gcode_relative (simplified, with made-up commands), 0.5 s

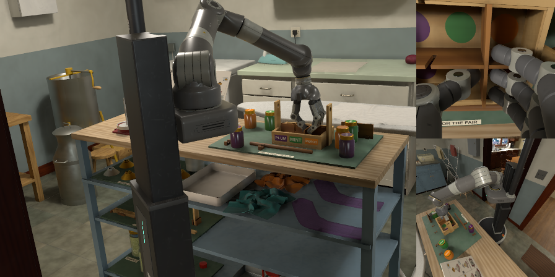R 602 195 81, 6 -9 -99, 55 -83 11, 11, tips 0 -18 176, 30 15 178, 0 16 178, -30 16 178. Base. Camera -437 -1302 645, 35 88 -31, 92 -40 -8

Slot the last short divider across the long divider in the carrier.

G91 G1 X-0.3 Y-0.7 Z18.9 A0.0 B0.0 C0.0 S13.6
